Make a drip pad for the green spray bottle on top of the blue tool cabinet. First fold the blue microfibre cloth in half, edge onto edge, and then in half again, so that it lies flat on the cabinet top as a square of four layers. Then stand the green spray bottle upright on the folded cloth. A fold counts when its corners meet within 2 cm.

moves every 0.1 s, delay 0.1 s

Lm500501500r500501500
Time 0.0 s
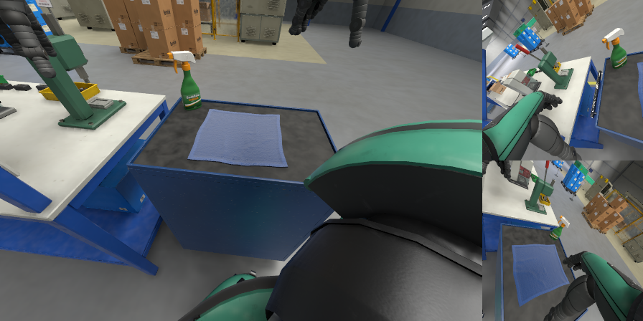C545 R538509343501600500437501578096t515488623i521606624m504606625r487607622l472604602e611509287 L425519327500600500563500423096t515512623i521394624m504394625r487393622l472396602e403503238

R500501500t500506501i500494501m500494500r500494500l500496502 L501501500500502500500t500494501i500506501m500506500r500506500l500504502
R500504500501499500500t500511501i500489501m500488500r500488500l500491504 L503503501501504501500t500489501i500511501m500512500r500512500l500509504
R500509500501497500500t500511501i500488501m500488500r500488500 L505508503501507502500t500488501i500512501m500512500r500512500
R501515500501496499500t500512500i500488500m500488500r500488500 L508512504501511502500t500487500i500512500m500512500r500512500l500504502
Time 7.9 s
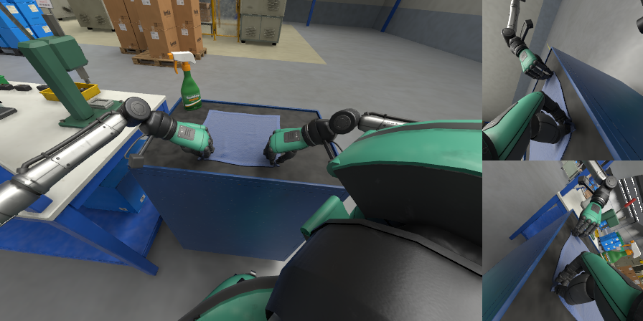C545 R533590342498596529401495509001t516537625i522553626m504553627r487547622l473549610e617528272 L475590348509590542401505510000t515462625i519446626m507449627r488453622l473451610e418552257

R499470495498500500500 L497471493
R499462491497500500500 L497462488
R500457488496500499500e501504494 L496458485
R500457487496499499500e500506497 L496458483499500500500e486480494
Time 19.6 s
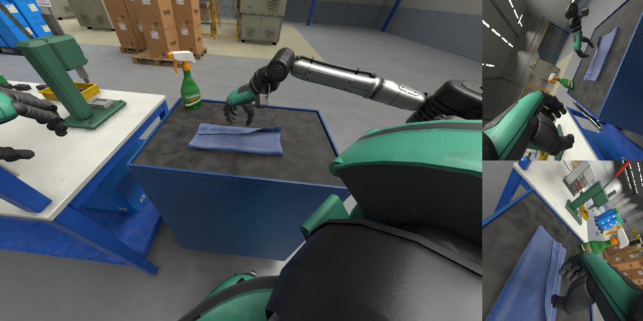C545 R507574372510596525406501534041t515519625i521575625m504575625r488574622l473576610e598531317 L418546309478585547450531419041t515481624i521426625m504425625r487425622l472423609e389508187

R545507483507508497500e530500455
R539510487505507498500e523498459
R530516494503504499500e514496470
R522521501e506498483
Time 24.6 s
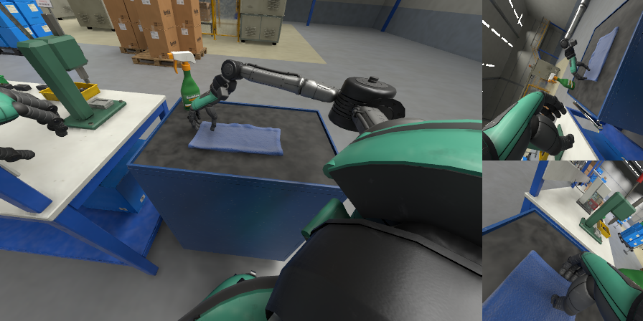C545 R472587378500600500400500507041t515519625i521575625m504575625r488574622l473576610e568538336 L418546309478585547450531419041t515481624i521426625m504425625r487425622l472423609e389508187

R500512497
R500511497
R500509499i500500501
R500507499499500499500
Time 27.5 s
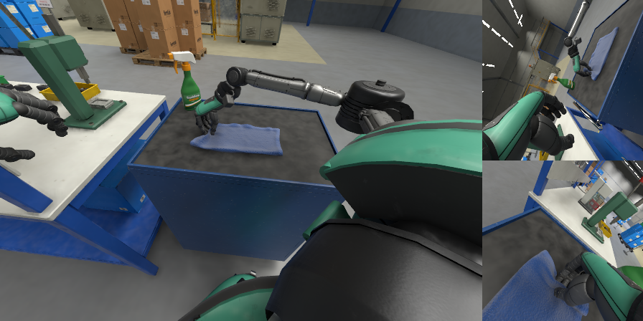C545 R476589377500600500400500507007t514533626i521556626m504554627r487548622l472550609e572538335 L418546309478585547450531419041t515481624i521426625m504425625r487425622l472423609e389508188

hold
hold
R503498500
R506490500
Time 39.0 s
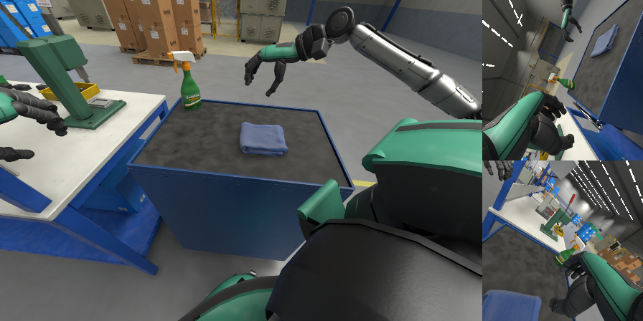C545 R515545379475595519412470537054t515513624i521581625m504581625r487582622l472583609e607533304 L418546309477585547450531419041t515481624i521426625m504425625r487425622l472423609e389509187

R460475526503515497500
R460476526503515497500
R460477527504514497500
R459479528504514497500e455487532
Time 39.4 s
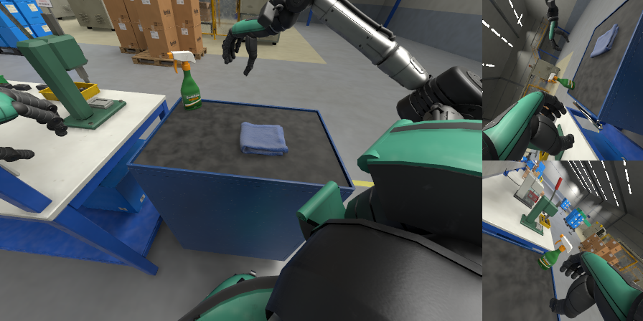C545 R499535390484595526421472554054t515513624i521581625m504581625r487582622l472583609e594529321 L418546309477585547450531419041t515481624i521426625m504425625r487425622l472423609e389509187

R459482528504514497500e453484528 Le501498500
R458487529503513497500
R457493530503512497500
R456496531503511498500
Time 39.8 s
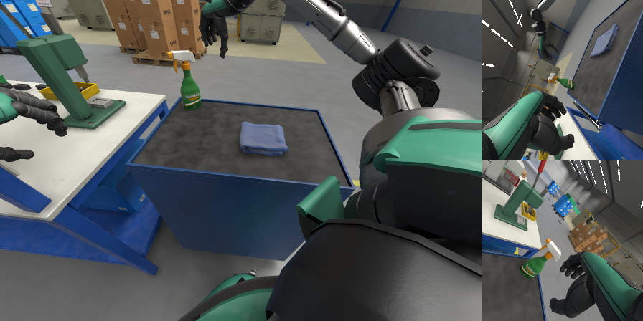C545 R481527403493594532431472567054t515513624i521582625m504581625r487582622l472583609e574522334 L418546308477585547450531419041t515481624i521426625m504425625r487425622l472423609e389508187

R457500531503511498500
R457501530504510497500
R458501530504510497500e437488500
R462501528503509498500e438488494
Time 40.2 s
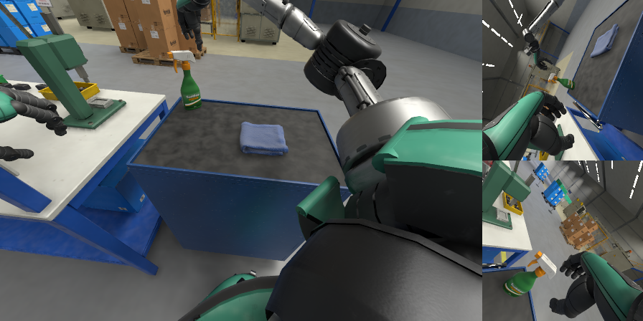C545 R462527416501594535441472576054t515513624i521582625m504581625r487582622l472583609e549518339 L418546308477585547450531419041t515481624i521426625m504425625r487425622l472423609e389508187

R468500523503508498500
R477500517503506498500
R486498512503504499500
R495498507
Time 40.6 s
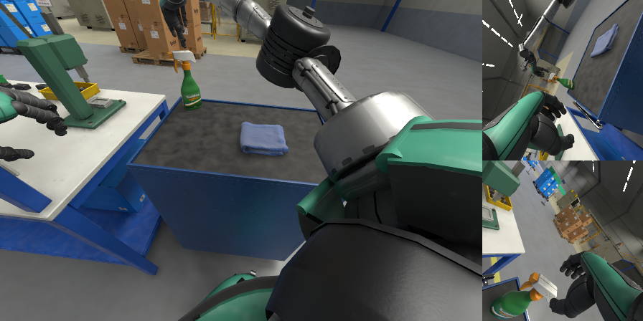C545 R450528424507593537449472581054t515513624i521582625m504581625r487582622l472583609e524514335 L418546308478585547450531419041t515481624i521426625m504425625r487425622l472423609e390508187

R500499503501501500500
hold
hold
R500502500500499498500
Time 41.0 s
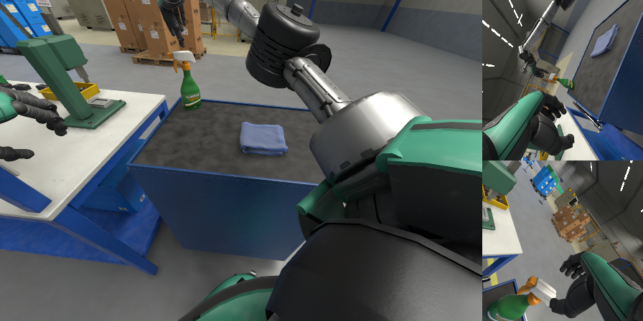C545 R449527426507592537450471582054t515513624i521582625m504581625r487582622l472583609e519514334 L418546308477585547450531419041t515481624i521426625m504425625r487425622l472423609e389508187

R500504499499498496500
R500507499498496493500
R501510500498496492500
R501513501498496493500
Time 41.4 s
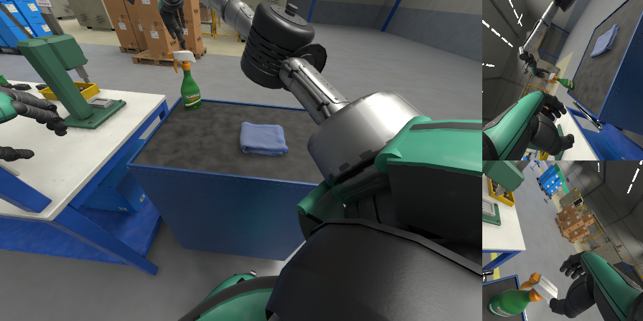C545 R449529426511592536446475580054t515513624i521582625m504581625r487582622l472583609e516514333 L418546308478585547450531419041t515481624i521426625m504425625r487425622l472423609e389508187

R502515502499497495500
R502518504
R504519507
R504517507
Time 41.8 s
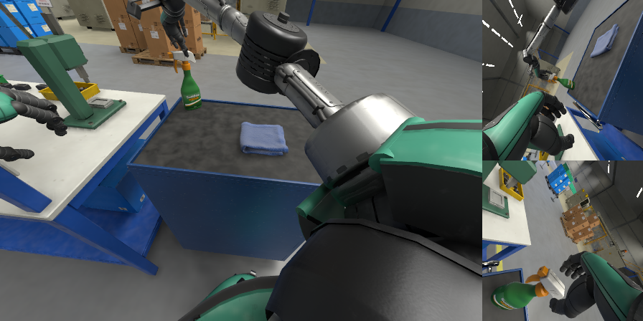C545 R450537427517592535441481578054t515513624i521582625m504581625r487582622l472583609e514516333 L418546308478585547450531419041t515481624i521426625m504425625r487425622l472423609e390508187

R503513505
R501506502
hold
hold
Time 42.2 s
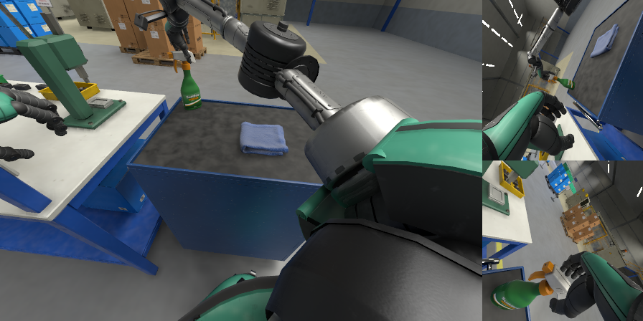C545 R451541429517592535441481578054t515513624i521582625m504581625r487582622l472583609e515519334 L418546308478585547450531419041t515481624i521426625m504425625r487425622l472423609e390508187

hold
Rt500504500i500497500m500497500r500497500l500498500
Rt500506500i500495500m500495500r500495500l500495500
Rt500506500i500495500m500495500r500495500
Rt500505500i500495500m500495500r500495500l500495500
Rt500504500i500496500m500495500r500495500l500495500
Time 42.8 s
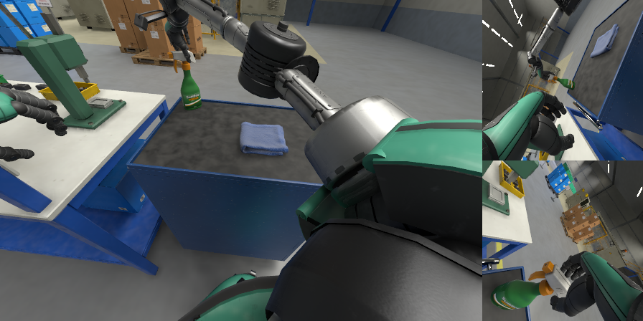C545 R451541429517592535441481578044t515518625i521577625m504577625r487577622l472579609e515519334 L418546308478585547450531419041t515481624i521426625m504425625r487425622l472423609e389508187

Rt500504500i500496500m500495500r500495500l500495500
Rt500504500i500496500m500495500r500495500l500495500
Rt500504500i500496500m500495500r500495500l500495500
Rt500504500i500496500m500495500r500495500l501495500
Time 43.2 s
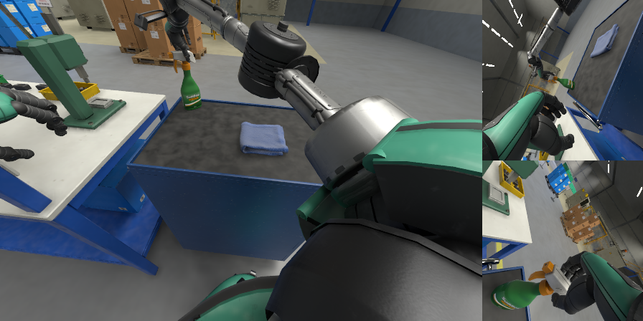C545 R451541429517592535441481578034t515522625i521572625m504571625r487571622l472573609e515519334 L418546308478585547450531419041t515481624i521426625m504425625r487425622l472423609e389508187

Rt500505500i500496500m500495500r500495500l501495500
Rt499505500i500496500m500495500r500495500l500495500
Rt499505500i500496500m500495500r500495500l500495500
Rt499500500i500496501m500500499r500500499l500495500
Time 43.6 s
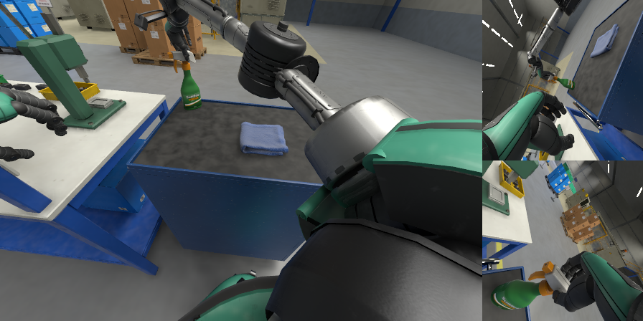C545 R451541429517592535441481578025t516527625i521568625m504566625r487566622l473568609e515519334 L418546308478585547450531419041t515481624i521426625m504425625r487425622l472423609e389508187

Rt500500499i500496500m500501499r500501500l500494500
Ri500495500l500495500
Rt500509498i500496499m500498500r500499500l500499500
Rt502522494i499490497m500494499r500497499
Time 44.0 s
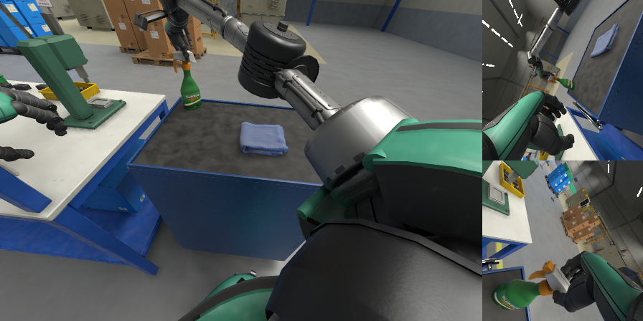C545 R451541429517592535441481578023t515526624i521563626m504565625r487566622l472559609e515519334 L418546308478585547450531419041t515481624i521426625m504425625r487425622l472423609e390508187

Rt503533488i499484494m500491497r501495499
Rt504535485i499481492m501490496r501495498
Ri499480492m501489496l500499500
Ri499479492r500495498
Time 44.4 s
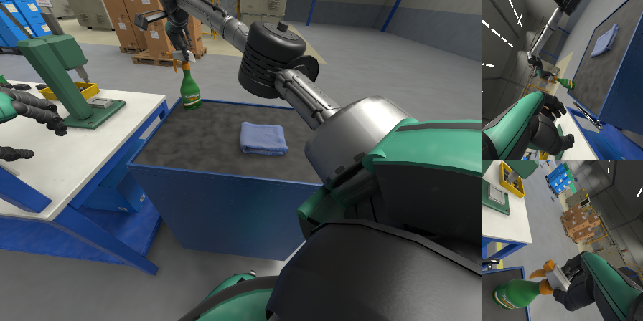C545 R451542429517592535441481578018t516531624i521564626m504564625r488565621l472561609e515519334 L418546308478585547450531419041t515481624i521426625m504425625r487425622l472423609e389508187

Rr500496499
hold
R501499500
R502494499
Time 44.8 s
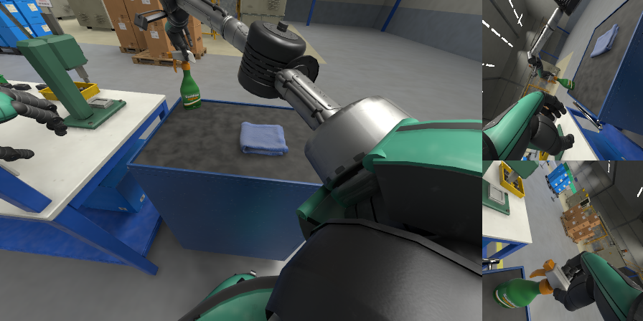C545 R451541429517592535441481578018t516531624i521564626m504564625r487565621l472560609e515519334 L418546308478585547450531419041t515481624i521426625m504425625r487425622l472423609e389508187

R504487498
R506479495500500500500
R510476491500501500500
R517477485t501533486
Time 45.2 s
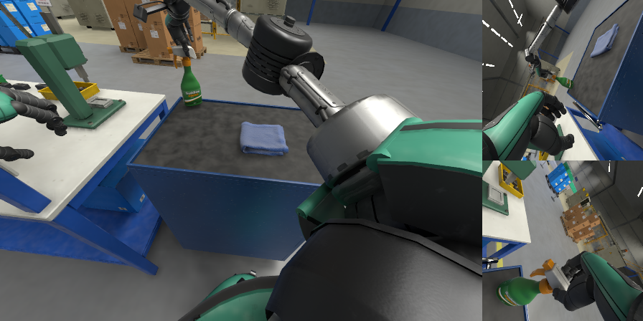C546 R453538428517592535441481578018t517530624i521564626m504563625r487563621l472560609e517517334 L418546308478586547450531419041t515481624i521426625m504425625r487425622l472423609e390508187

R524483481500502500500e544495511
R532490477500503500500e552497510
R538495474499503500500e555500507
R541499471499503500500t500533486e554506504
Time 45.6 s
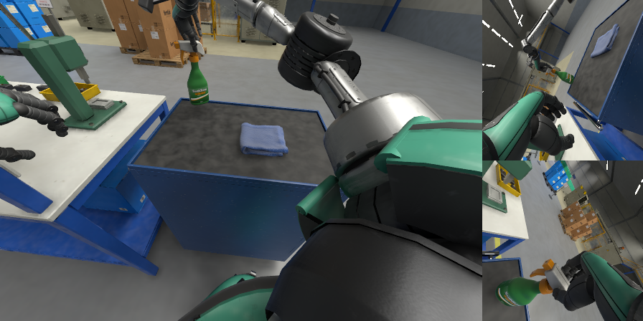C545 R464531419519592535444481580018t517530624i521564626m504563625r487563621l472560609e535515338 L418546309478585547450531419041t515481624i521426625m504425625r487425622l472423609e389508187

R540495471499503501500e551504499
R540496470499503500500e546504496
R540495470499503500500e543503493
R540497470499504500500
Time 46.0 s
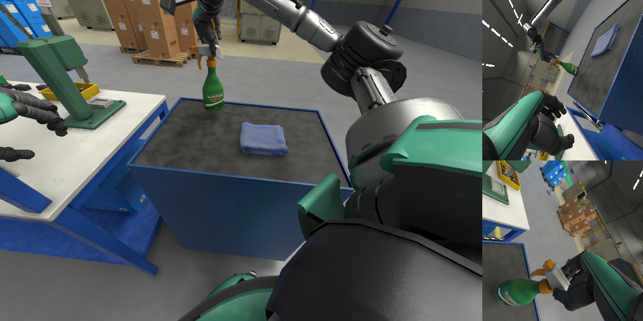C545 R481531407520592534447480583018t517530624i521563626m504563625r487563621l472560609e557518338 L418546309478585547450531419041t515481624i521426625m504425625r487425622l472423609e389508187

R540497471499504500500
R540496471499503500500
R540495471499503500500
R540495471499503500500
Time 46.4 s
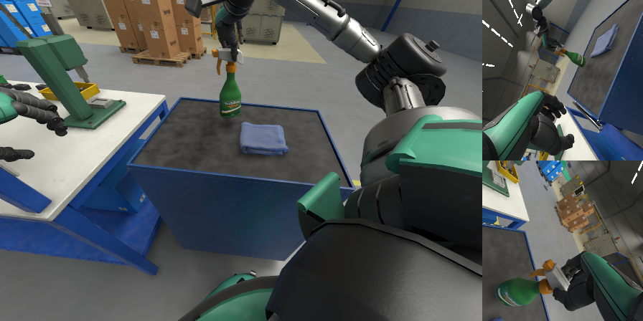C545 R499530395521592533451480585018t517530624i521563626m504563625r487563621l472560609e574521333 L418546308478585547450531419041t515481624i521426625m504425625r487425622l472423609e389508187

R540496471499503500500t499533486m500490495
R538496472500503500500
R535496474500503500500
R530498478499503500500
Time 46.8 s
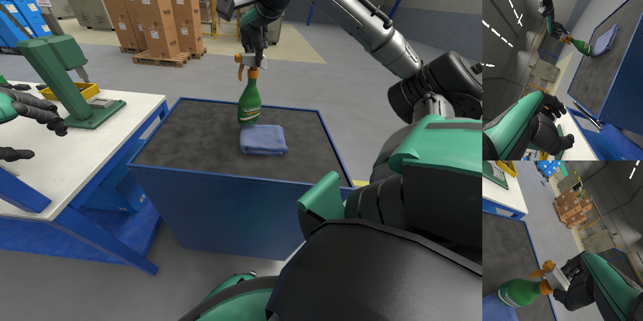C545 R515530383522592533455480587018t516530624i521563626m504563625r487564621l472560609e589525325 L418546309478585547450531419041t515481624i521426625m504425625r487425622l472423609e389508187

R524501483499503500500
R517504487
R513506490
R509507493
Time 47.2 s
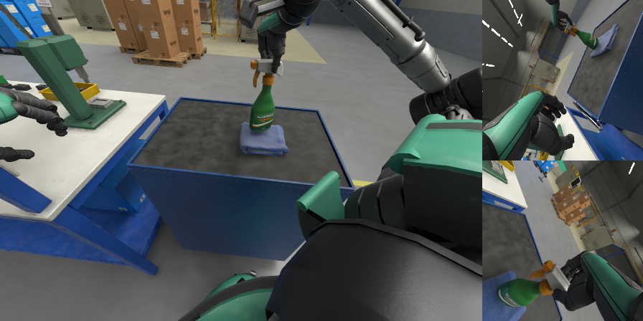C545 R525532376523592531458481589018t515530624i521563626m504563625r487564621l472560609e597528318 L418546309478585547450531419041t515481624i521426625m504425625r487425622l472423609e389508187

R507507494
R504504496
hold
hold
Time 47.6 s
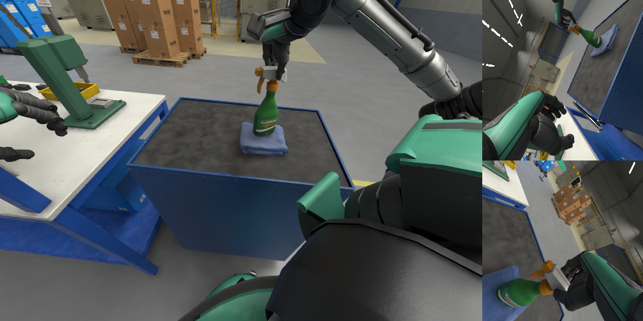C545 R527535374524592531458481589018t515530624i521563626m504563625r487564621l472560609e600530314 L418546309478585547450531419041t515481624i521426625m504425625r487425622l472423609e389508187

hold
hold
hold
R500497499
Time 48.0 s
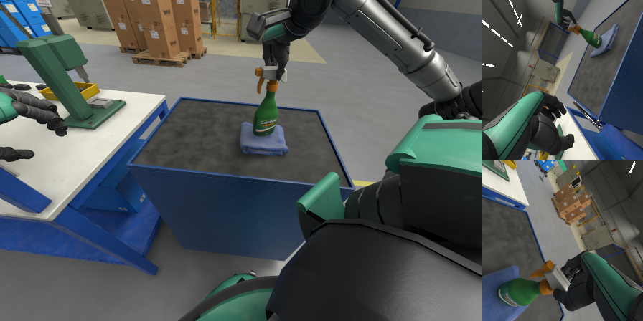C545 R527535374524592531458481589018t515530624i521563626m504563625r487564621l472560609e600530314 L418546308478585547450531419041t515481624i521426625m504425625r487425622l472423609e389508187

hold
hold
hold
hold
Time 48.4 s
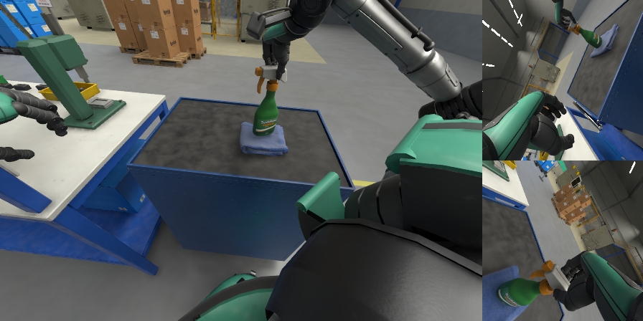C545 R527534374524592531458481589018t515530624i521563626m504563625r487564621l472560609e600530314 L418546308478585547450531419041t515481624i521426625m504425625r487425622l472423609e389508187

hold
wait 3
R500499499
R500501499499500499500
R500502499498500499500
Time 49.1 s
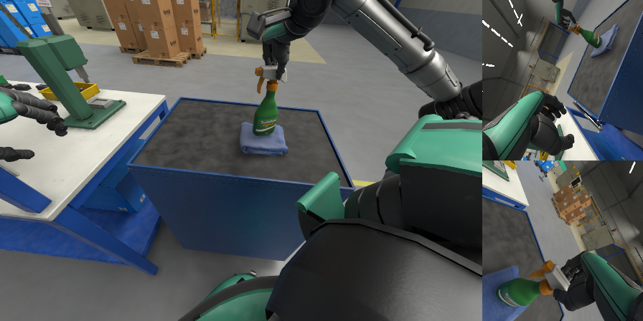C545 R527535374524592531458481589018t515530624i521563626m504563625r487564621l472560609e600530314 L418546308478585547450531419041t515481624i521426625m504425625r487425622l472423609e389508187

R499502499498500499500
R499502499
R500503499
R500503499
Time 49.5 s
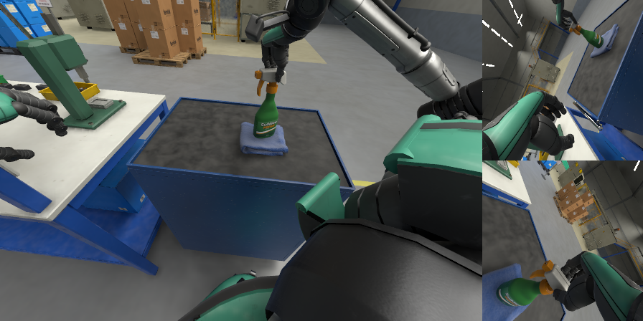C545 R527536374525593529458484589018t515530624i521563626m504563625r487564621l472560609e600530315 L418546308477585547450531419041t515481624i521426625m504425625r487425622l472423609e389508187

R500503499499500500500
R500504500
R500498500500500500500
hold
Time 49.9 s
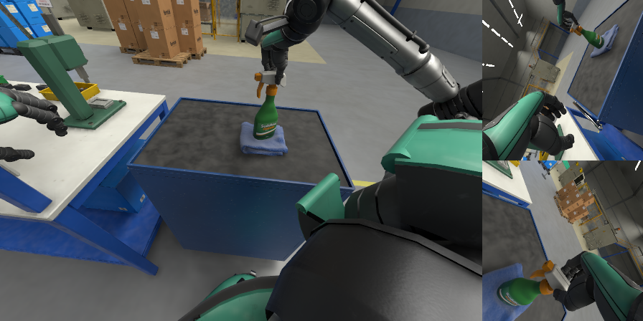C545 R527538374525593528458484589018t515530624i521563626m503563625r487564621l472560609e600530314 L418546309477585547450531419041t515481624i521426625m504425625r487425622l472423609e389508187

hold
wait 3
Rt499531487i499480492
R500501500t499516495i500490497m501495498r500499500
Rt501500500i501500500m500500501r500501500
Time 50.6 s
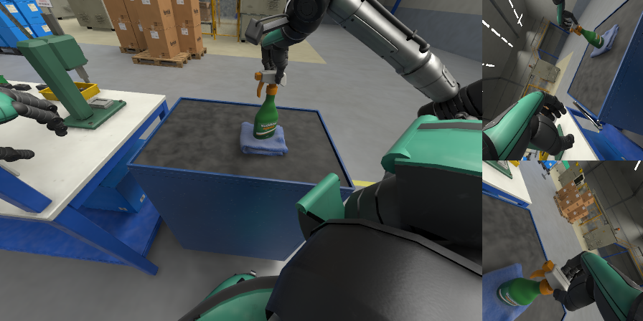C545 R527537374525593528458484589018t515530624i521563626m503563625r487564621l472560609e600530314 L418546309478585547450531419041t515481624i521426625m504425625r487425622l472423609e389508187

R500501499t500499500i500501500m500501500l500501500
Rt500499500i500502500m500502500r500502500l500502500
Rt500499500i500502500m500502500r500503500l500503500
Rt500498500i500503500m500503500r500504500l500504500
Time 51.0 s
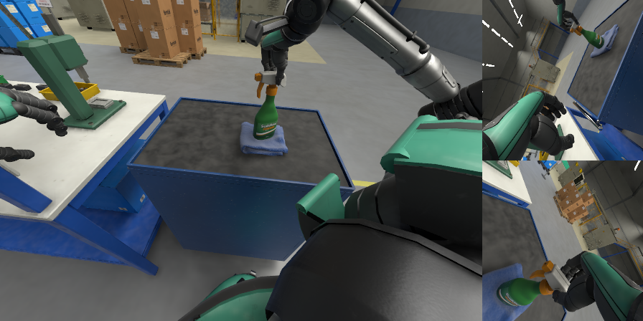C545 R527538374525593528458484589023t516527625i521565626m504565625r487565621l472560609e600530314 L418546309478585547450531419041t515481624i521426625m504425625r487425622l472423609e389508187

Rt500491500i500508500m500509500r500509500l501510500
Rt500488500i500512500m500514500r500512500l501514500
R500500500m500510500l500513500
Rm500504500r500504500l500510500
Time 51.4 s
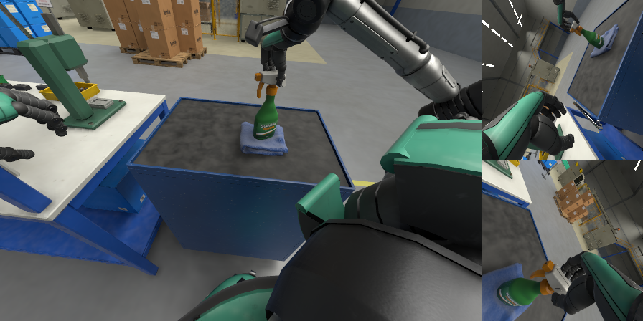C545 R527538374525593528458484589039t515520625i521573626m504574625r487575621l473571610e600530314 L418546309478585547450531419041t515481624i521426625m504425625r487425622l472423609e389508187

Rt500499500
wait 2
R500500500
R500499500t500499500i500501500m500501500r500501500l500501500
R499496499
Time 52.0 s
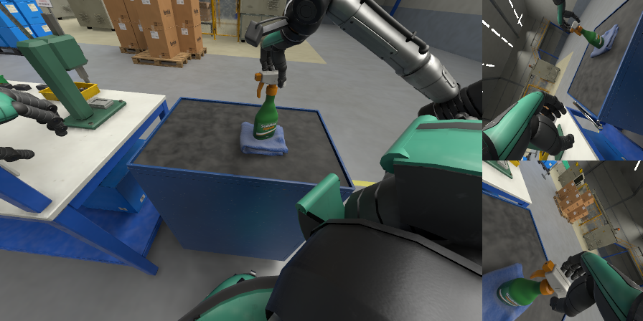C545 R527538374525593528458484589048t515515625i521578626m504578625r487579621l473581610e600530314 L418546309478585547450531419041t515481624i521426625m504425625r487425622l472423609e389508187

R498491498
R497486496
R495480494
R494475493
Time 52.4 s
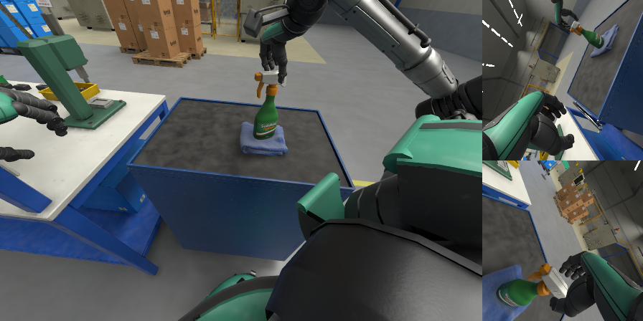C545 R526533373525593528458484589050t515514625i521579626m504579625r487579621l473581610e599529316 L418546309477585547450531419041t515481624i521426625m504425625r487425622l472423609e389508187

R496471490
R501469488
R509470485
R516471481
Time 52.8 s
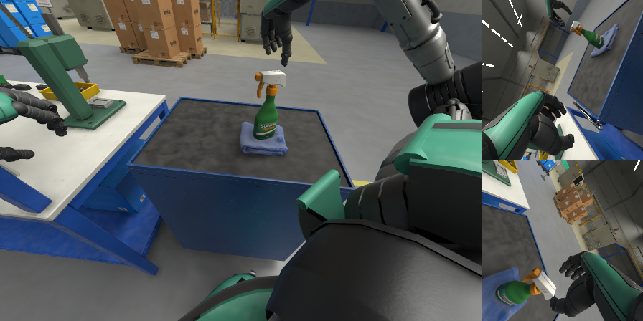C545 R526521369525593529458484589050t515514625i521579626m504579625r487579621l473581610e595526320 L418546309478585547450531419041t515481624i521426625m504425625r487425622l472423609e390508187

R518476482
R514483487
R508490493
R503496497
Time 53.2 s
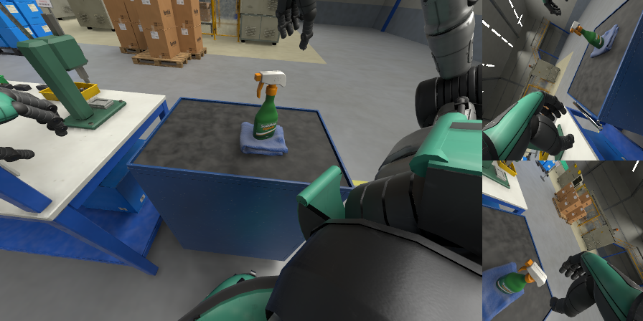C545 R532513363525593529458484589050t515514625i521579626m504579625r487579621l473581610e596525319 L418546309477585547450531419041t515481624i521426625m504425625r487425622l472423609e389508188

hold
hold
hold
hold
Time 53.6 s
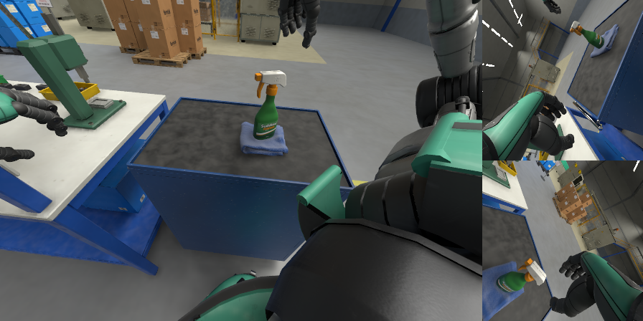C545 R533512362525593528458484589050t515514625i521579626m504579625r487579621l473581610e596525319 L418546309478585547450531419041t515481624i521426625m504425625r487425622l472423609e389508187

hold
hold
hold
hold
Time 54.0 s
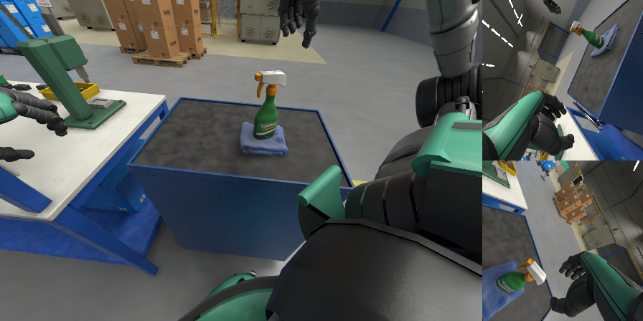C545 R533512362525593528458484589050t515514625i521579626m504579625r487579621l473581610e596525319 L418546309478585547450531419041t515481624i521426625m504425625r487425622l472423609e389508187

hold
hold
hold
hold
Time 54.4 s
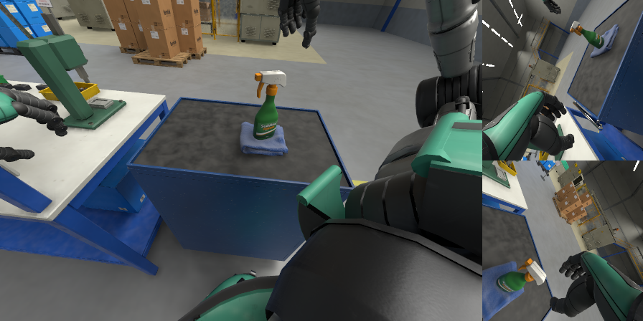C545 R533512362525593528458484589050t515514625i521579626m504579625r487579621l473581610e596525319 L418546309478585547450531419041t515481624i521426625m504425625r487425622l472423609e389508187

done
